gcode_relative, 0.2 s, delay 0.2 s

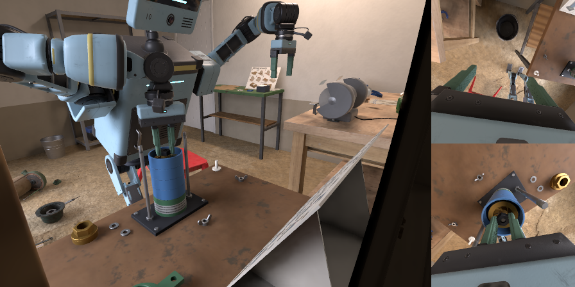R 425 -213 191, 1 -1 -100, -40 -92 0, 24. L 455 335 349, 0 0 -100, 0 -100 0, 110. Base. Camera 935 -556 422, -65 68 -34, 73 68 -2

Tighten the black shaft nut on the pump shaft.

T1 G91 G1 X0.0 Y0.0 Z0.0 A0.2 B0.1 C-24.6 S13.0
